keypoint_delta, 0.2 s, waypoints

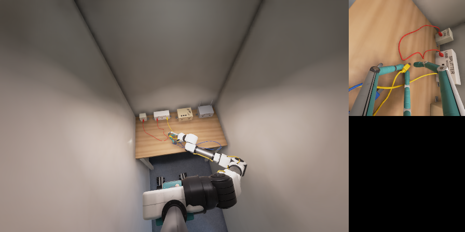R -38 1208 480, -61 69 38, 15 -37 92, 24, tips 0 -16 201, 25 15 200, -8 5 198. Base. Camera 1226, 0 86 51, 100 0 0

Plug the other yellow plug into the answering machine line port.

R500499500502495514497506487t500503499i495497500m497501501 B500500500
